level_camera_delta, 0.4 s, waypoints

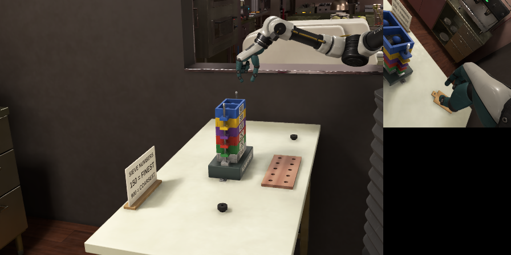R 200 342 1655, -1 100 0, -100 -1 -3, 14, tips 15 26 124, 15 67 125, 6 44 74, -10 40 66, -21 39 60. Base. Camera 1375, -1 31 95, 100 5 0

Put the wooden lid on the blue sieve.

R501500500500500500501t500500500i500500500m500500500r500500500l500500500 B500422516
